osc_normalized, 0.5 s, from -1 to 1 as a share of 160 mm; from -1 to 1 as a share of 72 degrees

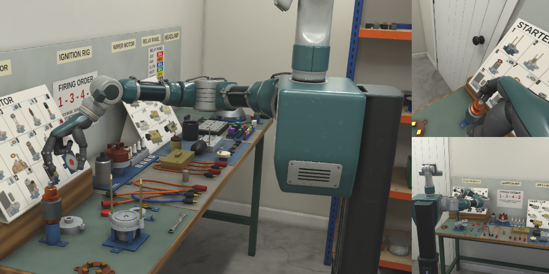R 633 -89 221, -11 29 -95, 94 35 0, 53, tips 15 13 125, 23 81 126, 6 80 125, -10 40 66, -22 39 59. Base. Camera 127 1027 656, 13 -95 -28, -99 -14 4

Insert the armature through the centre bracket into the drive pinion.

[0.165, 0.049, 0.000, 0.024, 0.015, -0.003, -0.07, 0.000, 0.008, 0.000, 0.000, -0.008, 0.000, 0.003, -0.001, 0.000, 0.000, 0.000, 0.000, 0.000, 0.000, 0.000, 0.000, 0.000, 0.000]
